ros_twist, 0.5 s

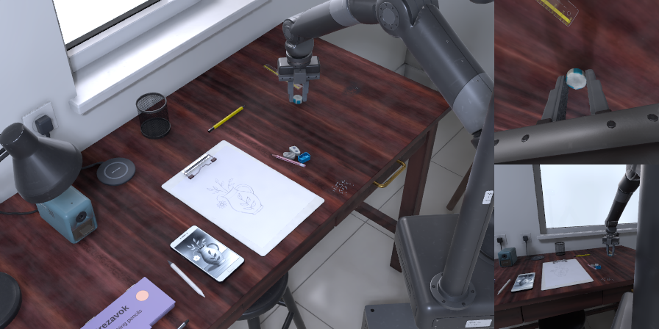R 633 394 25, 0 1 -100, 0 -100 -1, 27. Camera -859 551 1207, 72 0 -69, -4 -100 -4

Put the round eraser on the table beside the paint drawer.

twist: {linear: {x: 0.000, y: -0.001, z: -0.014}, angular: {x: 0.00, y: 0.00, z: 0.00}}
gripper: {position: 0.017}
